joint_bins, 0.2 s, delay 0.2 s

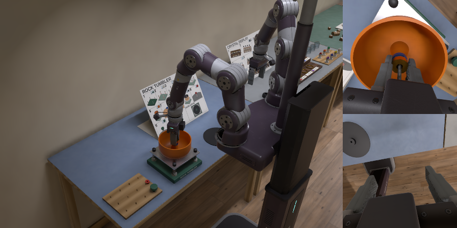R joints 35 6 11 130 0 33 -35, 283 -343 306, -1 0 -100, 0 -100 0, 94. L joints 4 10 55 98 0 17 -159, 357 210 159, 0 0 -100, -43 90 0, 29. Torso joints 817. Base. Camera -537 1153 1219, 57 -59 -57, -72 -70 0

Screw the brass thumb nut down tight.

128 128 128 128 128 128 128 255 128 128 128 128 128 128 127 121 128 128 128 128
